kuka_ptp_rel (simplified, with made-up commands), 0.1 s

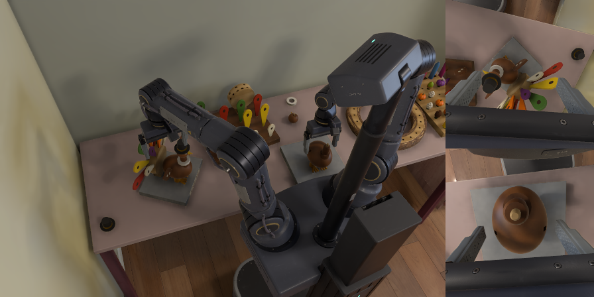R joints -25 17 -16 133 -17 45 33, 273 -169 126, -17 3 -99, 15 99 0, 102. L joints 80 -7 59 95 -12 82 -20, 344 381 340, 0 0 -100, 0 100 0, 110. Torso joints 525. Base. Camera -413 538 1318, 55 -25 -79, -42 -91 0

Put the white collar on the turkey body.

R: PTP_REL {A1 -0.71, A2 -2.35, A3 0.23, A4 -1.96, A5 0.11, A6 3.78, A7 0.43}
R: GRIP(67.2)
L: PTP_REL {A1 0.00, A2 -0.05, A3 -0.04, A4 0.01, A5 0.05, A6 -0.01, A7 -0.05}
